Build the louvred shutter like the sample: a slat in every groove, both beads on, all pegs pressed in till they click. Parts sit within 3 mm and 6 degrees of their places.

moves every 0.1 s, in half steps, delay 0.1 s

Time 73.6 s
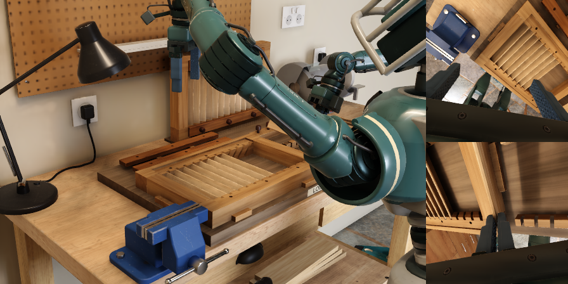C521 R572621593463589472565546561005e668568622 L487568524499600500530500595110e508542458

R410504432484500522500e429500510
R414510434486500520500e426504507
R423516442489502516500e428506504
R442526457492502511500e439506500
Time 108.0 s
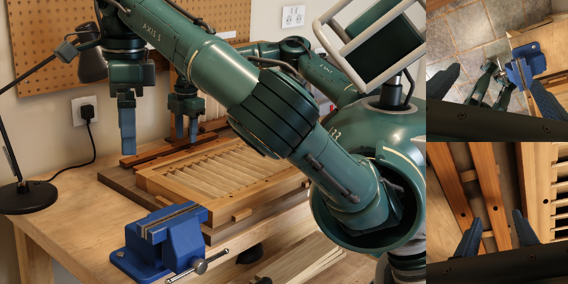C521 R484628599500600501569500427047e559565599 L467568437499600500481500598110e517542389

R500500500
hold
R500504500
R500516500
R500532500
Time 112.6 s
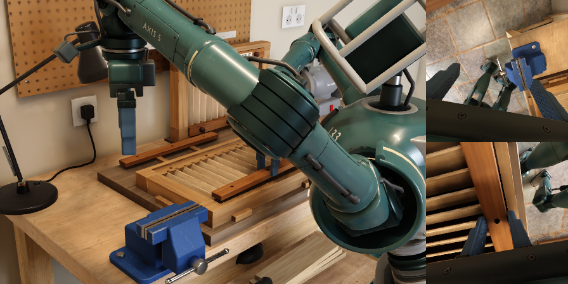C521 R537630545501600503568501427033e577556604 L467568437499600500481500598110e517542389

R493504493
R495504495498500502500
R498508498495500503500
R503506496
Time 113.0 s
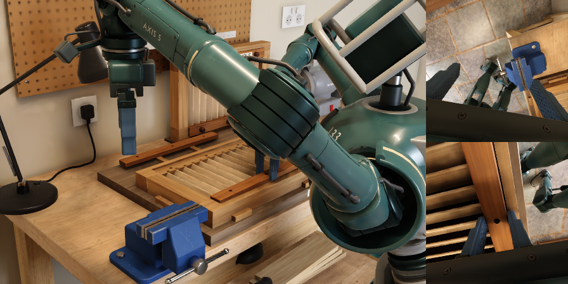C521 R536632544501600503568501427033e575557603 L467568437499600500481500598110e517542389

hold
R502500498
R502500500
hold
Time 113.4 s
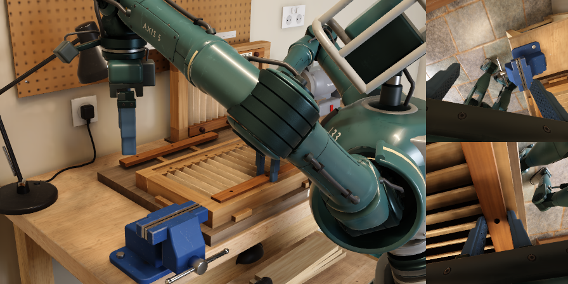C521 R536633543500600501568501427033e576558604 L467568437499600500481500598110e517542389

hold
hold
R500500500500500500514
hold
hold
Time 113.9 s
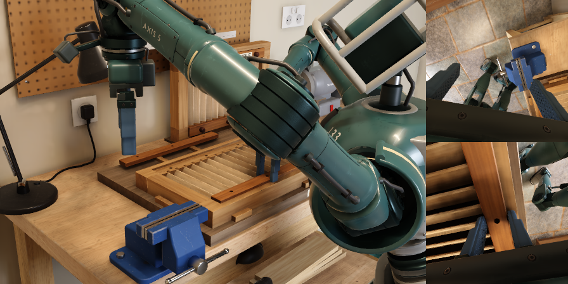C521 R537633544500600501568501427039e576558604 L467568437499600500481500598110e517542389

hold
hold
hold
R500486500
R500462500
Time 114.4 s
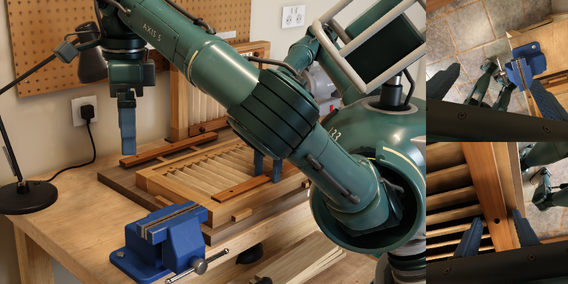C521 R537633544500600501568501427047e576558604 L467568437499600500481500598110e517542389

R488450512
R466456535e522496504
R446472553e515506509
R436494566e504516511
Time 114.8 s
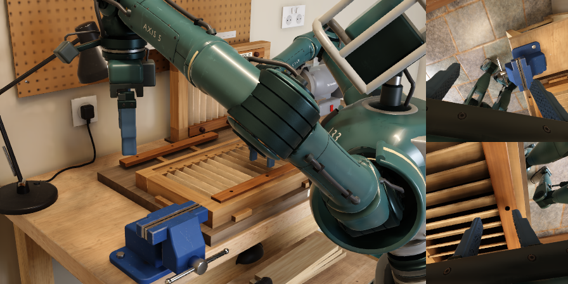C521 R532623549500600501568501427047e580556604 L467568437499600500481500598110e517542389

R430506573500500500500e495518507
R428510575e489516504
R430510573e484514501
R430508573e478512498
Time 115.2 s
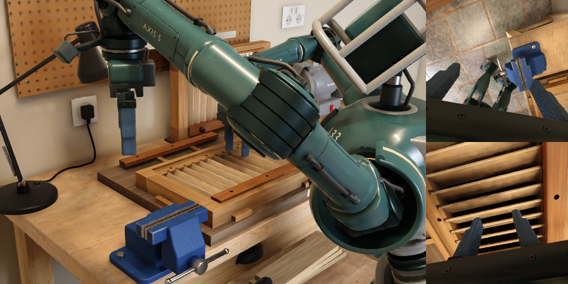C521 R517624565500600500568500427047e580560606 L467568437499600500481500598110e517542389

R428508575e472510495
R428508575e467512494
R428508573e461508489
R428508573
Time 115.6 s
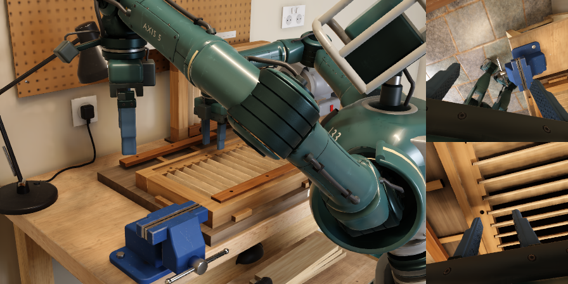C521 R501625581500600500568500427047e574563605 L467568437499600500481500598110e517542389

R428508573
R428508575
R428508573
R429508571
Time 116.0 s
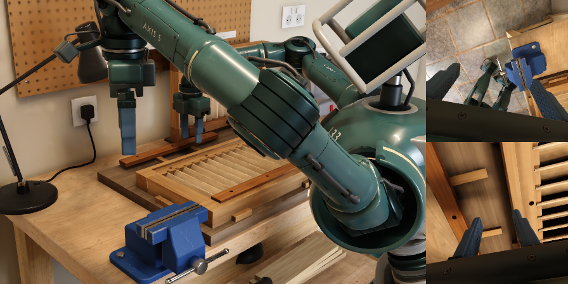C521 R486627597501600499568499427047e563566601 L467568437499600500481500598110e517542389

R436506564
R449504550
R466504533502500502500
R483502513
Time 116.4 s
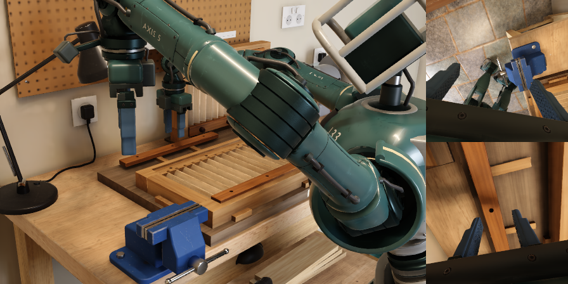C521 R474628610500600499568499427047e548572593 L467568437499600500481500598110e517542389

hold
hold
R498516500
R500532500
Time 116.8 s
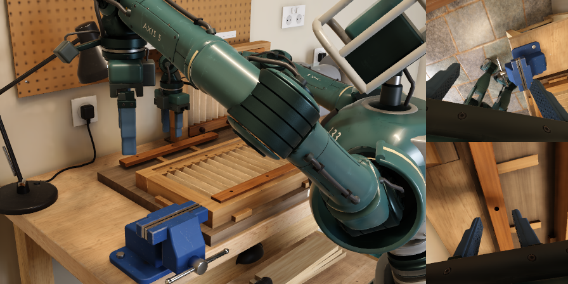C521 R473629611499600500568500427047e546574592 L467568437499600500481500598110e517542389

R500540500
R500540500
R500534498
R500524500
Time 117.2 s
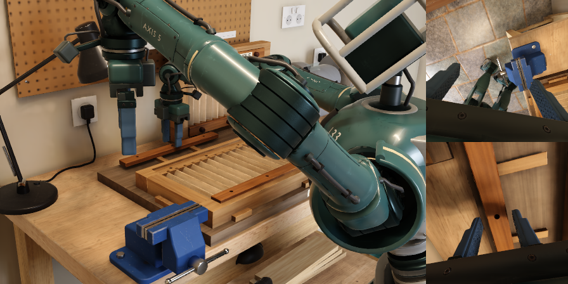C521 R473637611500600500568500427047e546577592 L467568437499600500481500598110e517542389

R500512500
hold
hold
hold
R500500500500500500460
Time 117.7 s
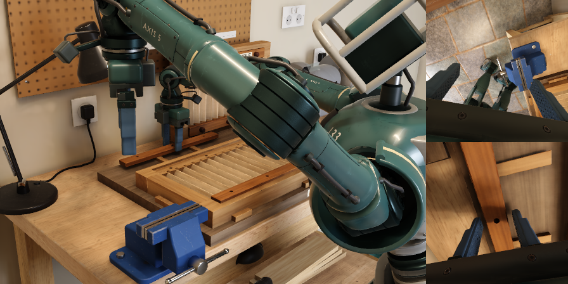C521 R473640611500600500568500427047e546579593 L467568437499600500481500598110e517542389

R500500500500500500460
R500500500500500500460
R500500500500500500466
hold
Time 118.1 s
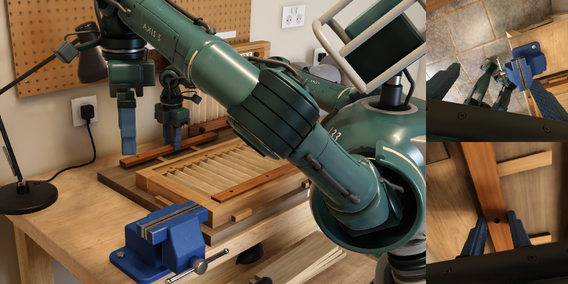C521 R473640611500600500568500427033e546579593 L467568437499600500481500598110e517542389

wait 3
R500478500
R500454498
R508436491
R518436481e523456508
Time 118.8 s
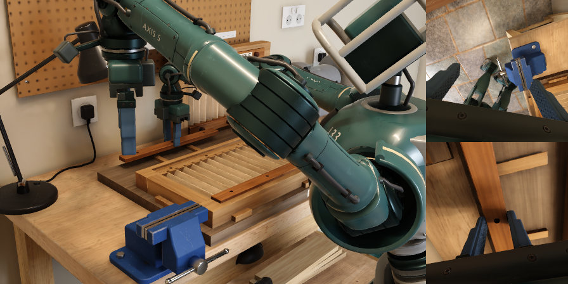C521 R473635611499600500568500427033e546576593 L467568438499600500481500598110e517542389

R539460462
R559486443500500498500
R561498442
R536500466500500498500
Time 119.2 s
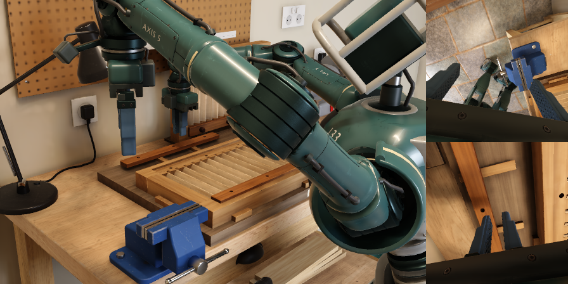C521 R481626603500600501568501427013e556568598 L467568437499600500481500598110e517542389

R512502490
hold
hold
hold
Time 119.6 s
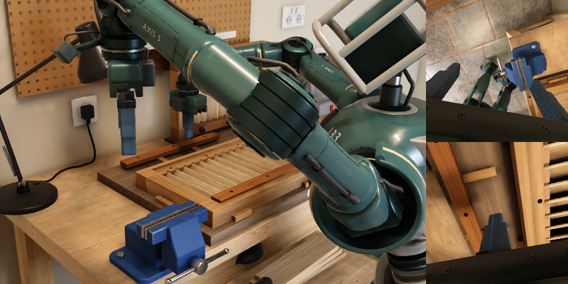C521 R485626598500600501568500427000e561566600 L467568437499600500481500598110e517542389

R488502512500500500540
R473506526500500500540
R461510538500500502540
R454510545500500502537
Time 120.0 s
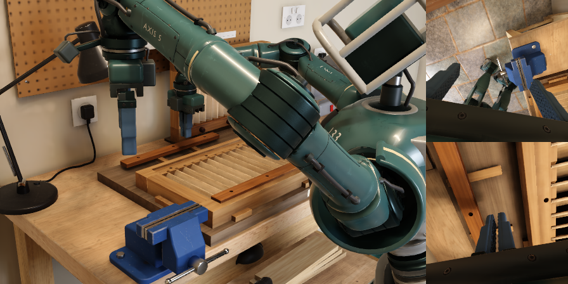C521 R483626601501600501568500427010e558567599 L467568437499600500481500598110e517542389

R459508537
R471506525
R485502514
hold
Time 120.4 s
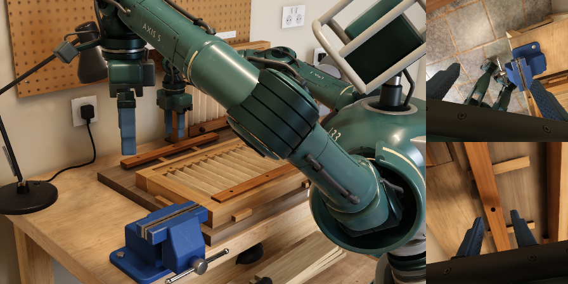C521 R474628609500600500568500427046e548572593 L467568437499600500481500598110e517542389

R500500502
hold
R500502500
R500516500
R500532502
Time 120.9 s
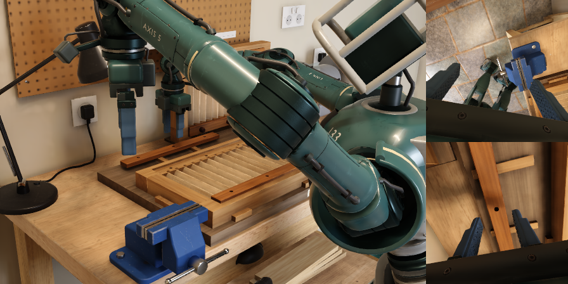C521 R474629609500600500568500427047e548573593 L467568437499600500481500598110e517542389

R500540502
R500540500
R500532500
R500524500
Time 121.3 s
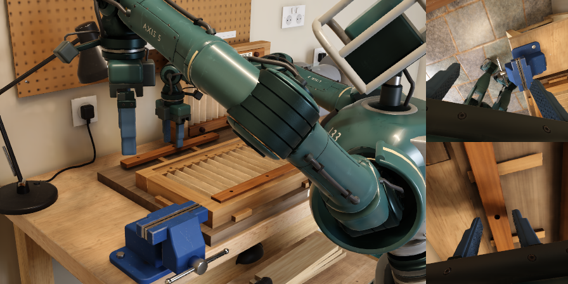C521 R474637610500600500568500427047e547576594 L467568437499600500481500598110e517542389

R500512500
R500504500
hold
hold
R500500500500500500460
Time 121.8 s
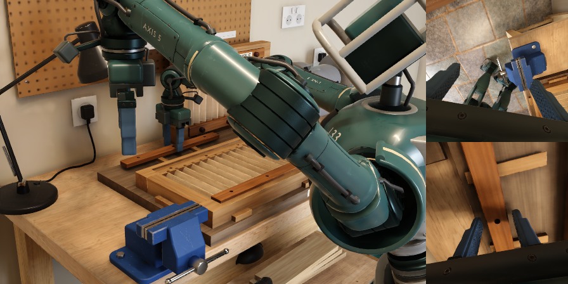C521 R474639610500600500568500427047e547578594 L467568437499600500481500598110e517542389

R500500500500500500460
R500500500500500500460
R500500500500500500464
hold
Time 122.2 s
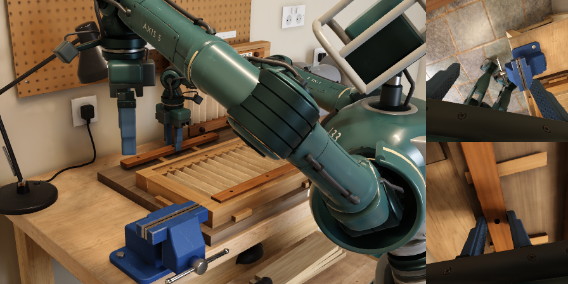C521 R474639610500600500568500427033e547578594 L467568437499600500481500598110e517542389

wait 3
R500478500
R500454498
R505438493
R517436485
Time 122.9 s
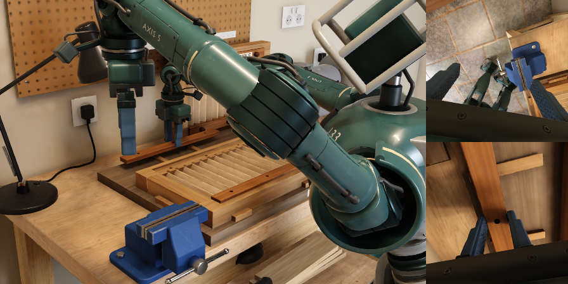C521 R474635610500600500568500427033e548576594 L467568438499600500481500598110e517542389

R539456464e546456524
R559482443500500498500
R569496433
R569498431500500498500
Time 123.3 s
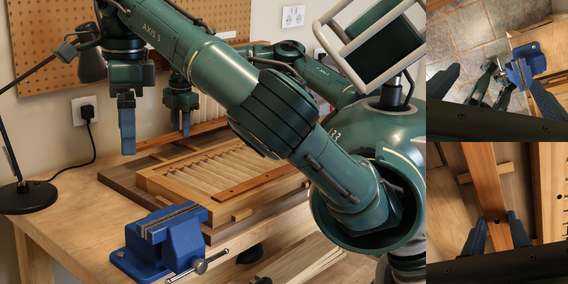C521 R482625602500600501568501427033e557567598 L467568437499600500481500598110e517542389

R569500433
R566502436501500496500
R546512455
R525524474
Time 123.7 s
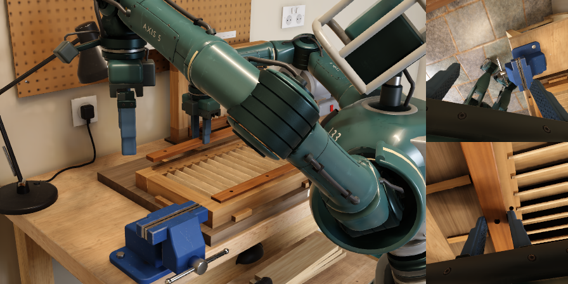C521 R496625588501600503568501427033e569564604 L467568437499600500481500598110e517542389

R510520490
hold
hold
hold
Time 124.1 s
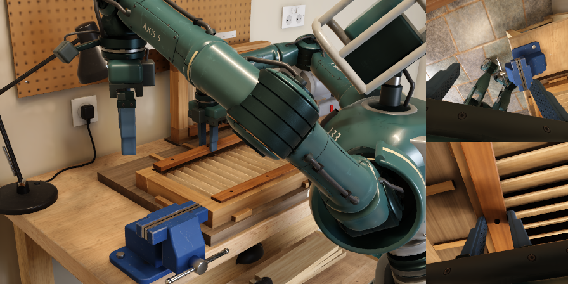C521 R500629585502600502568501427033e570565605 L467568437499600500481500598110e517542389

R500508500
R498514498e496498497
R497512495
R493504495
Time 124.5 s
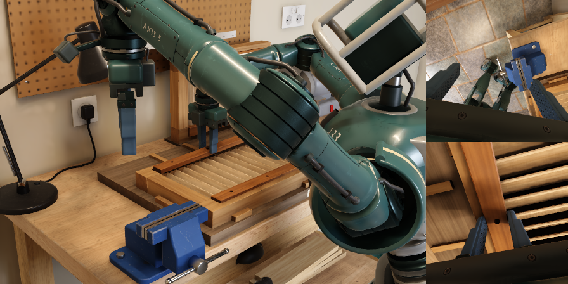C521 R499631584502600502568501427033e570565605 L467568437499600500481500598110e517542389

R494504497498500502500
R498506500495500503500
R498506502497500504500
R497502504
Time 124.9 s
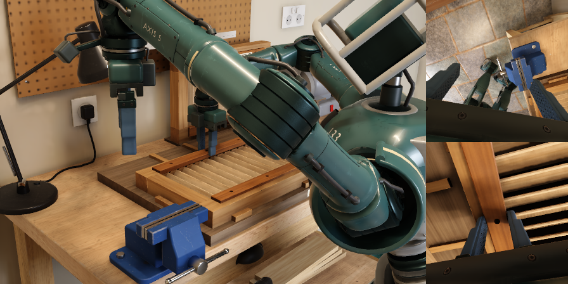C521 R499632584501600501569500427033e570566605 L467568438499600500481500598110e517542389

hold
hold
hold
R502500500500500500514
hold
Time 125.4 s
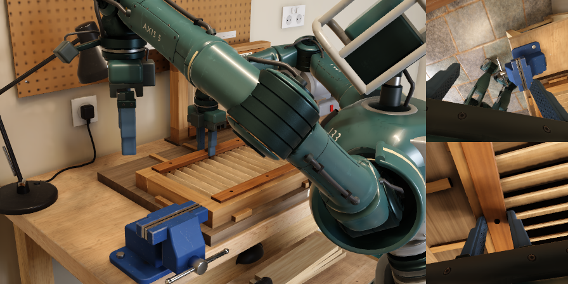C521 R498632584500600501568500427033e570566605 L467568437499600500481500598110e517542389

hold
hold
hold
hold
R500488500
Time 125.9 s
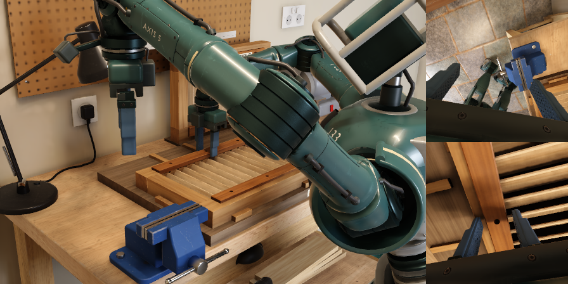C521 R499632584500600501568500427047e570566605 L467568437499600500481500598110e517542389

R498468500
R505450493
R518440479
R532440465
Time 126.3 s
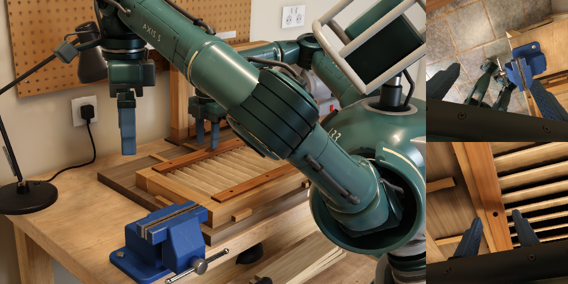C521 R500624583500600501568500427047e571564605 L467568437499600500481500598110e517542389

R547454451
R547468449e528480501
R537478460500500500500e522482500
R523488476
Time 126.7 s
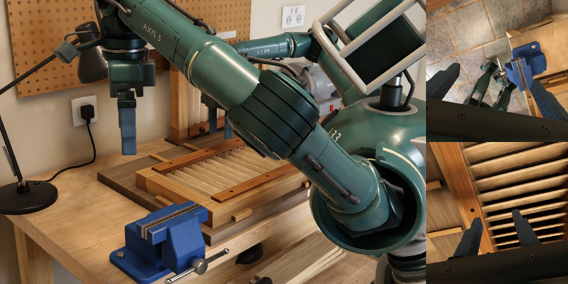C521 R509615573500600501568501427047e577559605 L467568437499600500481500598110e517542389

R510496492
hold
hold
hold
B498498499
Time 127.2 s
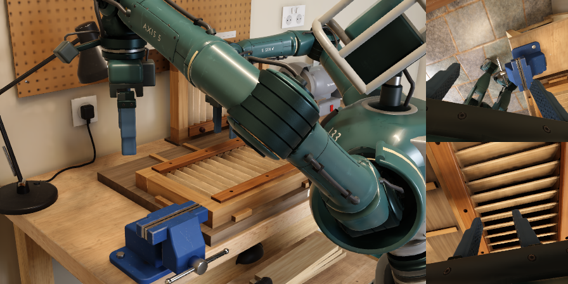C521 R511614571500600501568501427047e579558605 L467568437499600500481500598110e517542389

B493491496
B486483492
B480476489
B477473487
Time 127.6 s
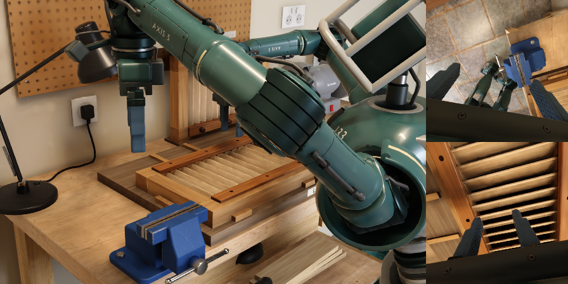C521 R518614576500600501567501426047e584558607 L472568443499600500483500599110e520542392

B478474488
B482479490
R498500498 B489487493
hold
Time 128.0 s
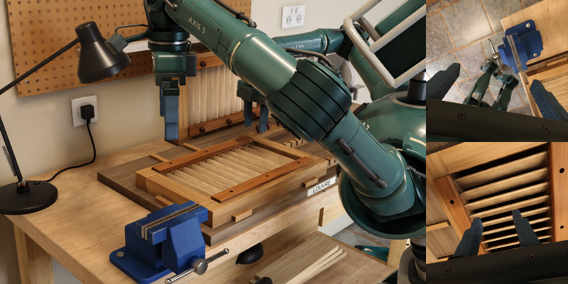C521 R534614586500600501565501424047e601558615 L483568454499600500486500599110e530542402

R496500497500500500500
hold
hold
hold
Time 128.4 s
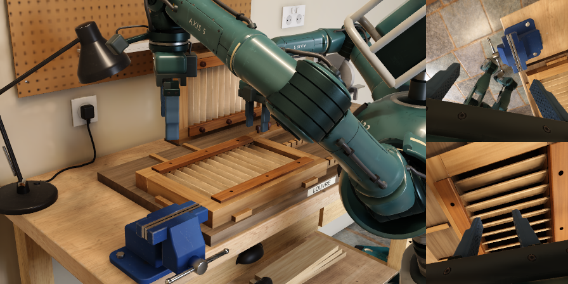C521 R533614586500600501564501423047e603558616 L483568454499600500486500599110e530542403

hold
hold
R503504527500500500484
R506508556500498500500
